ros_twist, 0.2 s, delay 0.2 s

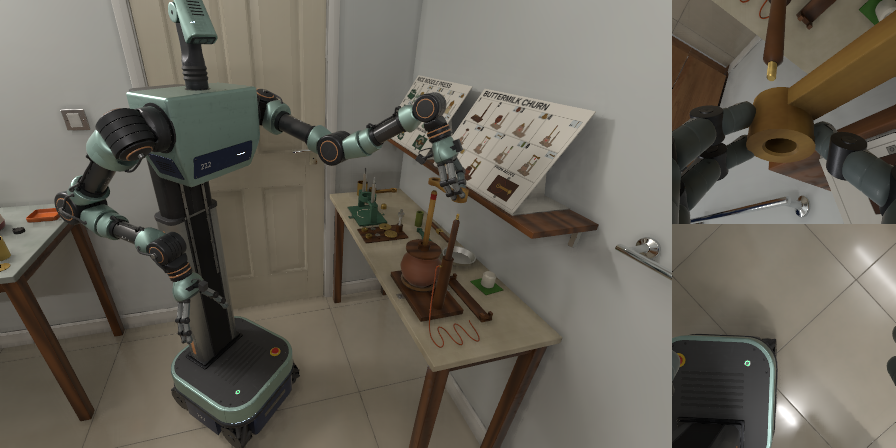R 241 -250 50, 37 4 -93, 9 -100 0, 126, tips 0 -75 146, 12 74 147, -12 74 147. L 776 209 412, 51 -5 -86, 9 100 -1, 30, tips 0 24 144, 12 -24 146, -12 -24 146. Base. Camera 901 -680 758, -43 76 -48, 86 50 3

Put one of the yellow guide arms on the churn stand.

right_twist: {linear: {x: 0.000, y: 0.000, z: 0.000}, angular: {x: 0.00, y: 0.00, z: 0.00}}
right_gripper: {position: 0.126}
right_thumb: {thumb_x: 0.000, thumb_y: 0.000, thumb_z: 0.000}
right_index: {index_x: 0.000, index_y: 0.000, index_z: 0.000}
right_middle: {middle_x: 0.000, middle_y: 0.000, middle_z: 0.000}
left_twist: {linear: {x: 0.008, y: -0.010, z: -0.052}, angular: {x: -0.02, y: 0.04, z: -0.01}}
left_gripper: {position: 0.016}
left_thumb: {thumb_x: 0.000, thumb_y: 0.000, thumb_z: 0.000}
left_index: {index_x: 0.000, index_y: 0.000, index_z: 0.000}
left_middle: {middle_x: 0.000, middle_y: 0.000, middle_z: 0.000}
cmd_vel: {linear: {x: 0.000, y: 0.000}, angular: {z: 0.00}}
